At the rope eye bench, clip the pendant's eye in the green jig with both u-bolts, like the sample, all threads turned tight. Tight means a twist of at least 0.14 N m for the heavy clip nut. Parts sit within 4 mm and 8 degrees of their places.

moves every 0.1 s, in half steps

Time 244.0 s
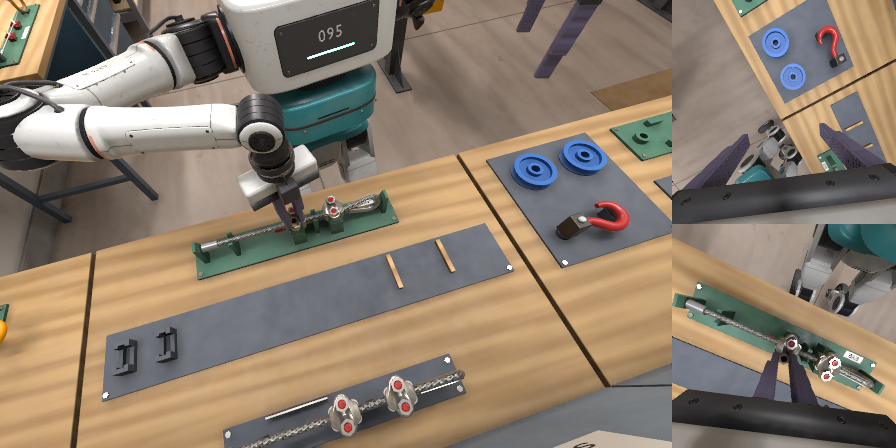C561 R472641330500600500589500545019e398565323 L587590388500600500494500400128e611556451

R500500500500608500500e499492502
R500500500501608498500
R500500500501610498500e499488504
R500500500500610500500
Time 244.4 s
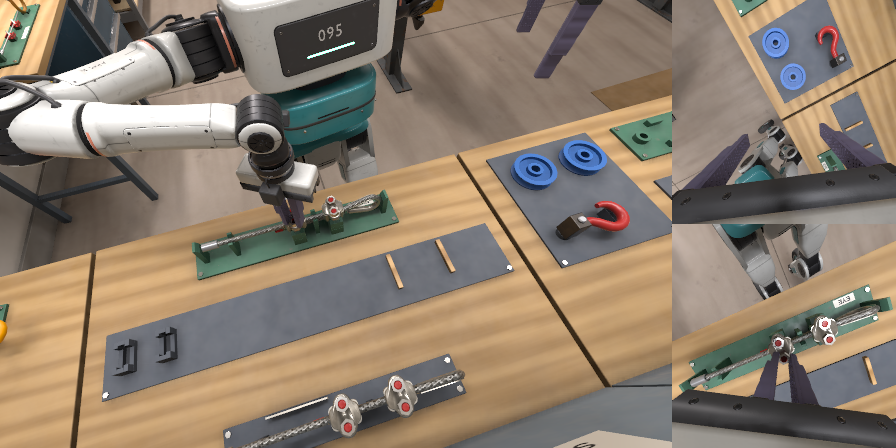C561 R472641330500600500593500464019e398563323 L587590388500600500494500400128e611556451

R500500500500610500500
R500500500500608500500e502488504
R500500500500608500500
R500500500500610500500
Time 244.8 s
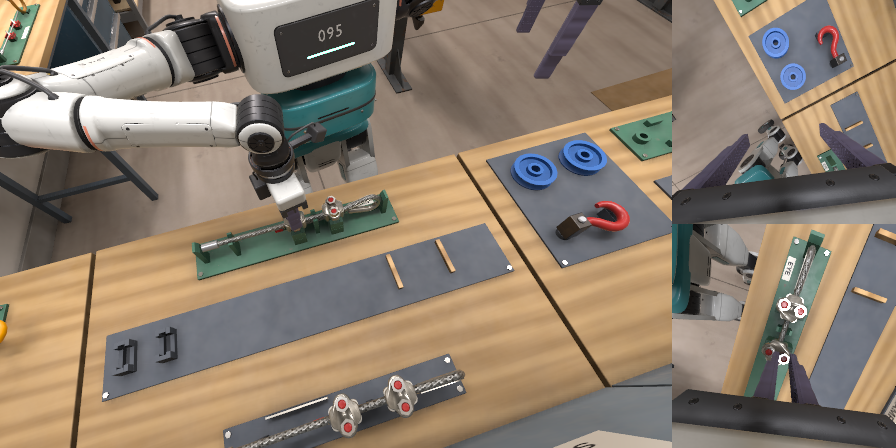C561 R472641330500600500536500407019e398561324 L587590388500600500494500400128e611556451

R500500500500610500500e502486504
R500500500500608500500
R500500500500608500500
R500498500498610499500e500484506
